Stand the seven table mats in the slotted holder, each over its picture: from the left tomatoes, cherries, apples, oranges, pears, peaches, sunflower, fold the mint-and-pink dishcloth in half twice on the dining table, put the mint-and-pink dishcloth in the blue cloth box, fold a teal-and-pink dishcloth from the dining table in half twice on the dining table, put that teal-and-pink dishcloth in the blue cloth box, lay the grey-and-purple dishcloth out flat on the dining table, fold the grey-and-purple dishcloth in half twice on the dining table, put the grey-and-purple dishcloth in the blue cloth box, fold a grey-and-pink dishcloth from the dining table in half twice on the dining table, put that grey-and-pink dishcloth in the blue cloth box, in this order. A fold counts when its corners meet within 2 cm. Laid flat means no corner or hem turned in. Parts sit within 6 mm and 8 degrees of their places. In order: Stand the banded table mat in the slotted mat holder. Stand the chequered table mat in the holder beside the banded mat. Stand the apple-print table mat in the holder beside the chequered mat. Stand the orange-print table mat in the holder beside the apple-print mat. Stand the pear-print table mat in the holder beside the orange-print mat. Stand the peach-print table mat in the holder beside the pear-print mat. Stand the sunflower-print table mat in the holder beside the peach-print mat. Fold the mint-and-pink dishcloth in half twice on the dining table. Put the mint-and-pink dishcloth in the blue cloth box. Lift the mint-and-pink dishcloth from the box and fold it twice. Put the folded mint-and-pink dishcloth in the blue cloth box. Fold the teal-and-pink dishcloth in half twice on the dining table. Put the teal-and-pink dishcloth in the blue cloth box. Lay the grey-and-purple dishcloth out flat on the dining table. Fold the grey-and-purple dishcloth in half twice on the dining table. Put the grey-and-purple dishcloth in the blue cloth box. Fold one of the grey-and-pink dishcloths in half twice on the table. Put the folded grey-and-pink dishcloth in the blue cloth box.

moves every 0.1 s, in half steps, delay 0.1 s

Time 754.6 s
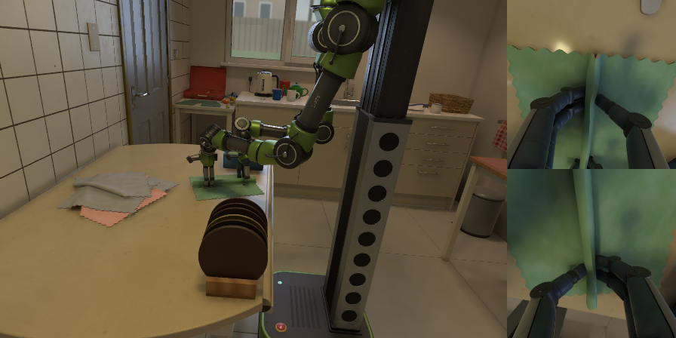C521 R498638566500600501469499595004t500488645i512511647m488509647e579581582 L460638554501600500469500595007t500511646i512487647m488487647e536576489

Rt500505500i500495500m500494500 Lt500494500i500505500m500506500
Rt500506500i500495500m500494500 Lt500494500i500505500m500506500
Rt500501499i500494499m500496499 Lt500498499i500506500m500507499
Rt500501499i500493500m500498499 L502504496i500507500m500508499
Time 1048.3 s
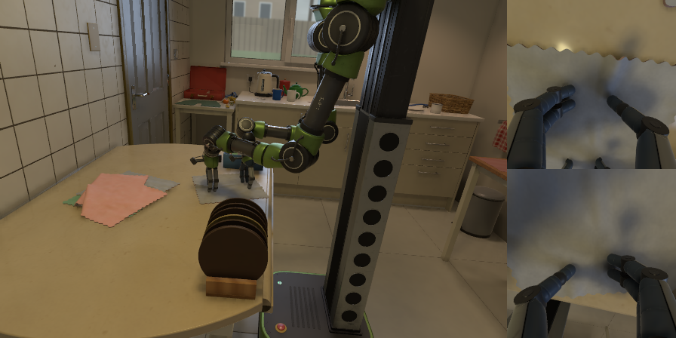C521 R502638562499600501468499595043t500469646i512529647m488529647e583580582 L464638549500600499469501595043t500530645i512469647m488470646e541578485

Rt500505500i500494500m500494500 Lt500495500i500505500m500504500
Rt500505500i500494500m500494500 Lt500495500i500505500m500504500
Rt500505500i500494500m500494500 Lt500495500i500505500m500504500
Rt500505500i500494500m500494500 Lt500495500i500505500m500504500
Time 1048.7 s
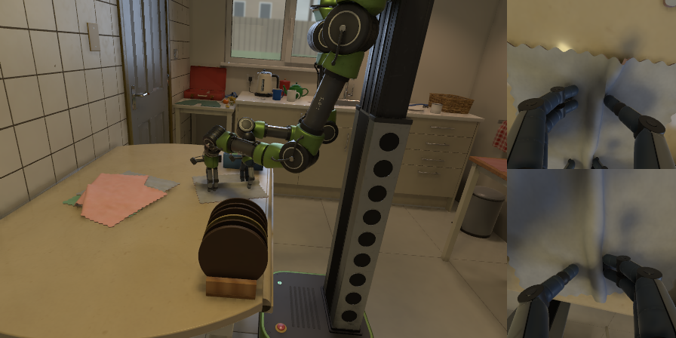C521 R502638562499600501468499595032t500474646i512523647m488523647e583580582 L464638549500600499469501595034t500525645i512474647m488475646e541578485

Rt500505500i500494500m500494500 Lt500495500i500505500m500504500
Rt500505500i500494500m500494500 L502502498t500495500i500505500m500504500
Rt500505500i500494500m500494500 Lt500495500i500505500m500504500
Rt500505500i500494500m500494500 Lt500495500i500506500m500504500
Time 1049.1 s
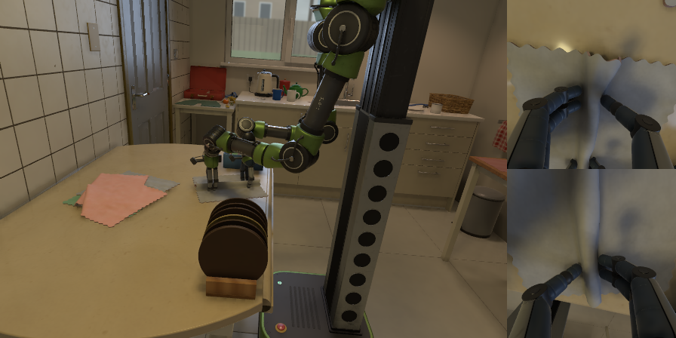C521 R502638562499600501468499595021t500479646i512517647m488516647e583580582 L464638549500600499469501595024t500520645i512479647m488479646e541578485

Rt500506500i500494500m500494500 Lt500495500i500506500m500504500
Rt500506500i500494500m500494500 Lt500495500i500506500m500504500
Rt500506500i500494500m500494500 Lt500495500i500506500m500504500
Rt500506500i500494500m500494500 Lt500495500i500506500m500504500
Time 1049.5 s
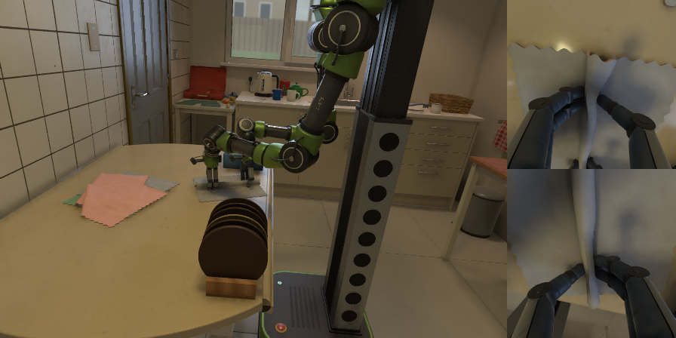C521 R502638562499600501468499595008t500485646i512511647m488510647e583580582 L464638549500600499469501595013t500515645i512485647m488483646e541578485

Rt500506500i500494500m500494500 Lt500495500i500506499m500504500
Rt500506500i500493500m500494500 Lt500495500i500506499m500504500
Rt500506499i500493499m500493499 Lt500495500i500506500m500504500
Rt500505498i500495498m500495498 Lt500495500m500504500
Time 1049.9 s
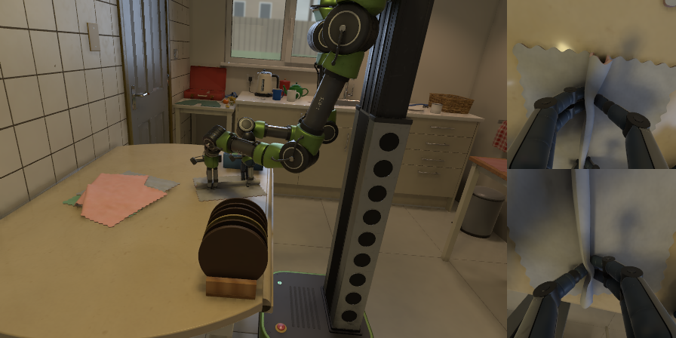C521 R502638562499600501468499595000t500489647i512505648m488506648e583580582 L464638549500600499469501595003t500509645i512491647m488488646e541578485

Rt500515493i500489494m500488494 Lt500495500i500505500m500504500
Rt500523488i500483491m500482491 Lt500494500i500506500m500504501
Rt500526486i500480490m500479489 Lt500499499i500507499m500505500
Rt500525486i500481490 Li500503499m500506500
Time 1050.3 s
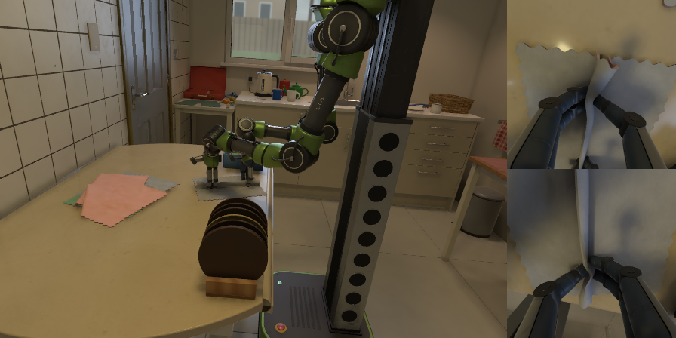C521 R502638562499600501468499595000t500490646i512504647m488505647e583580582 L464638549500600499469501595000t500509646i512493648m488492648e541578485

Lm500507499
R502504500 Lm500507499
Lt500496498i500505498m500504498
Lt500487494i500511495m500510495
Lt500479489i500517492m500516492
Lt500476486i500520490m500519490
Li500519490
Lt500477487
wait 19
R502500500 L500498498
R502496500 L500494498
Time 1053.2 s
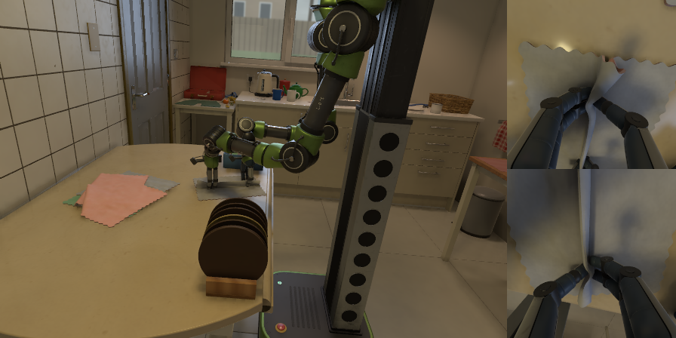C521 R502638562499600501468499595000t500490646i512504647m488505647e583580582 L464638549500600499469501595000t500508645i512495646m488494646e541578485

R502488500 L500486498
R502478498498500500500 L502478498
R502468496 L502468498
R503458494 L503458494502500500500
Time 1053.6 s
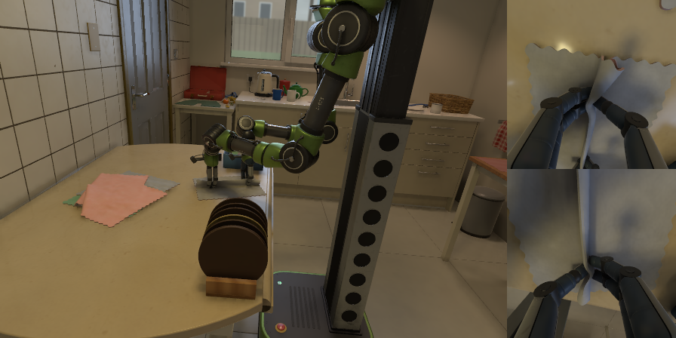C521 R502635562499600500468499595000t500490646i512504647m488505647e583580582 L464635549500600499469501595000t500508645i512495646m488494646e542578485

R501448488 L499448488
R500438480 L498438480
R501432472 L499432474
R502430468 L500430468
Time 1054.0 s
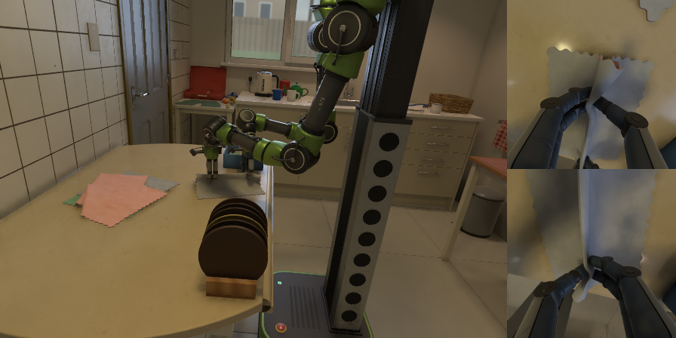C521 R502625559499600500468499595000t500490646i512504647m488505647e582580583 L464625547500600500469500595000t500508645i512495646m488494646e542578484

R505432462 L503432462
R505436456 L504434454
R509442447498502498500 L506438448
R509446441 L507444442
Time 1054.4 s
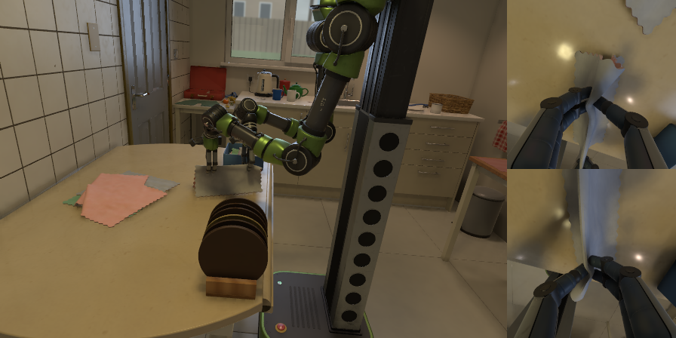C521 R502614552499600500468499595000t500490646i512504647m488505647e579581583 L464614539500600500469500595000t500508645i512495646m488494646e543579482

R512450435498502500500 L509452439500502500500
R514458433500502500500 L510458435
R516470435 L514468437
R517482440 L513480439
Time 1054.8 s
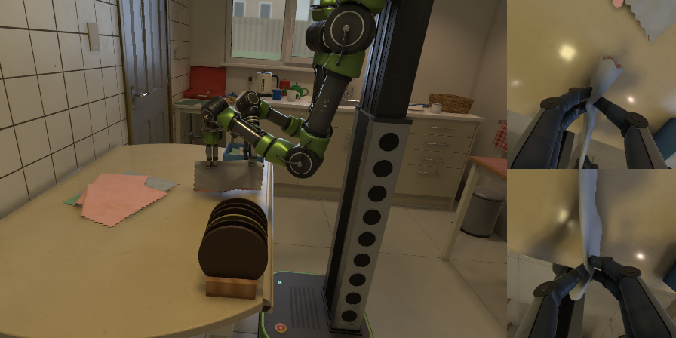C521 R504607541500600501470499595000t500490646i512504647m488505647e575581584 L466607529500600501470499595000t500508645i512495646m488494646e546579479

R516494448 L515494445
R516502454 L514502453
R512504465 L512506465
R511504477 L509504477
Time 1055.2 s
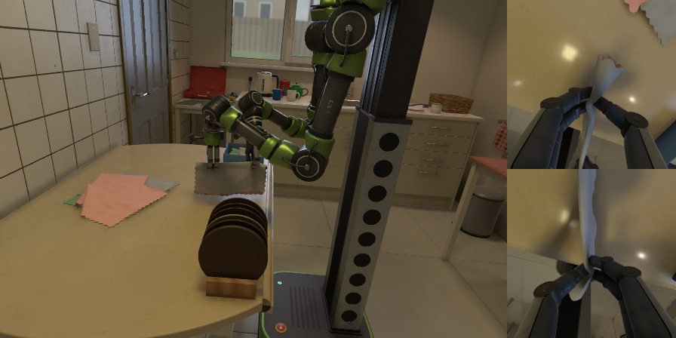C521 R506606532500600501470499595000t500490646i512504647m488505647e573581584 L468606521500600501470499595000t500508645i512495646m488494646e550580476

L504502486
R504502497 L503500494
hold
hold
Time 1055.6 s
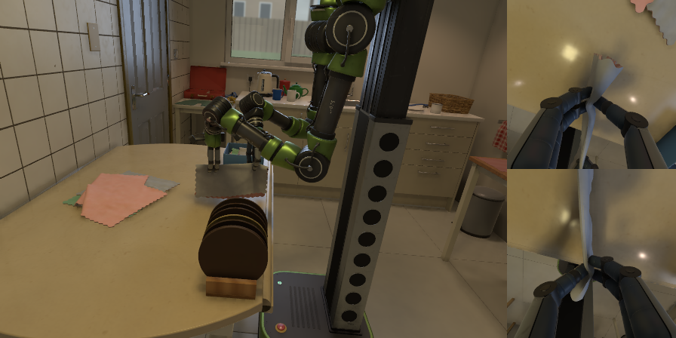C521 R506606531500600500470500595000t500490646i512504647m488505647e573581584 L468606519500600500470500595000t500508645i512495646m488494646e550580476

hold
hold
hold
hold
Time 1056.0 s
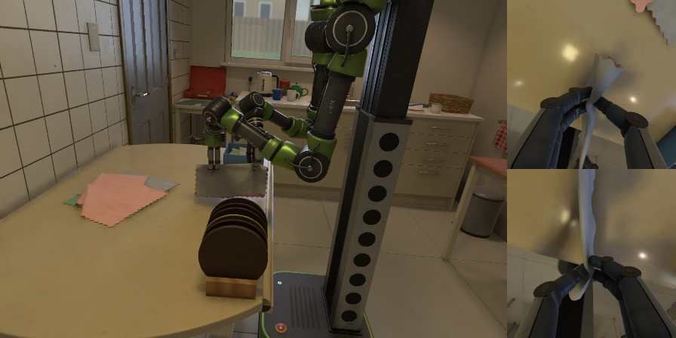C521 R506607531500600500470500595000t500490646i512504647m488505647e573581584 L468606519500600500470500595000t500508645i512495646m488494646e550580476

hold
hold
hold
hold
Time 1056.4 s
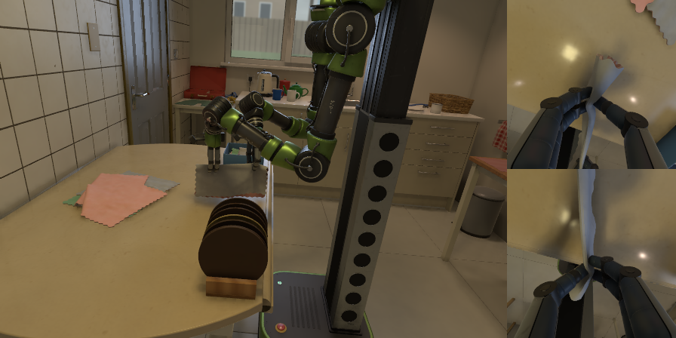C521 R506607531500600500470500595000t500490646i512504647m488505647e573581584 L468606519500600500470500595000t500508645i512495646m488494646e550580476

hold
hold
hold
hold
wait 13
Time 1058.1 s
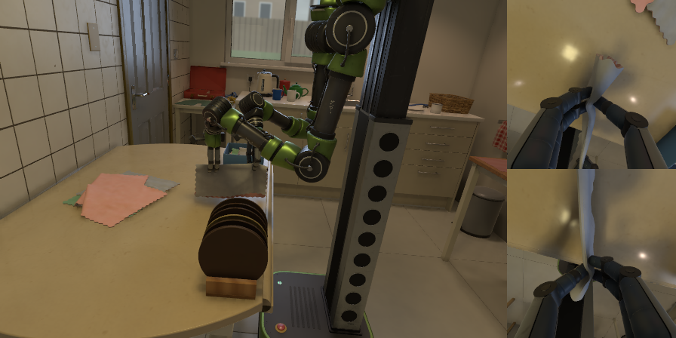C521 R506607531500600500470500595000t500490646i512504647m488505647e573581584 L468606519500600500470500595000t500508645i512495646m488494646e550580476

hold
hold
hold
hold
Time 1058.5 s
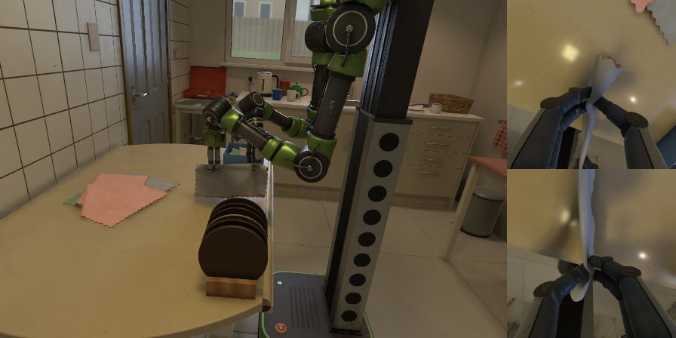C521 R506607531500600500470500595000t500490646i512504647m488505647e573581584 L468606519500600500470500595000t500508645i512495646m488494646e550580476

hold
hold
hold
hold
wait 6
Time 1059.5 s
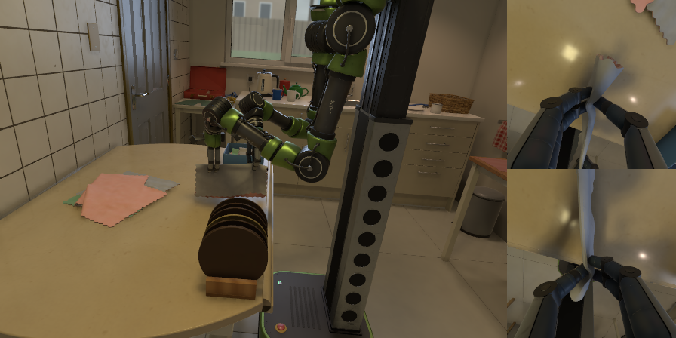C521 R506607531500600500470500595000t500490646i512504647m488505647e573581584 L468606519500600500470500595000t500508645i512495646m488494646e550580476

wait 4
L500500500
R502502502 L500502502
R501508508 L499508508
R498518516 L496516516
R495526524 L493524523
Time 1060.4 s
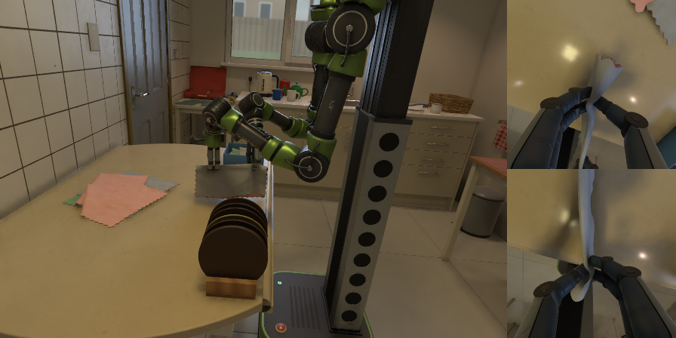C521 R506608532500600500470500595000t500490646i512504647m488505647e574581584 L468608520500600500470500595000t500508645i512495646m488494646e550580476

R492532533 L490530533
R489534541 L489534539
R488536545 L487536543
R488534545 L487534545
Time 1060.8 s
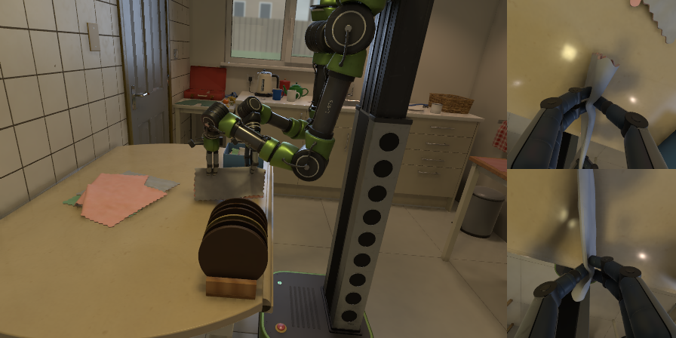C521 R504614538500600500470500595000t500490646i512504647m488505647e577581584 L466614526500600500470500595000t500508645i512495646m488494646e548580477

R489532543500502500500 L487530543500500502500
R489530541 L489528541
R489530541 L489526539
R491528539500502502500 L489528537
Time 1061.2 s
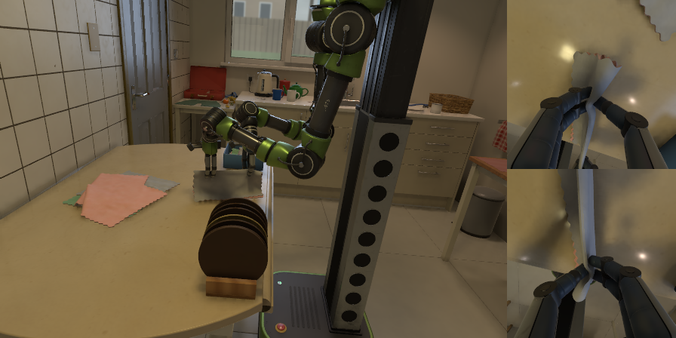C521 R502619545500600500471501596000t500490646i512504647m488505647e578581584 L464619534500600500470500595000t500508645i512495646m488494646e545579480

R491528537 L490526535
R492526533502504500500 L492526531
R492526531502504500500 L492524529
R493524527502504500500 L493524527
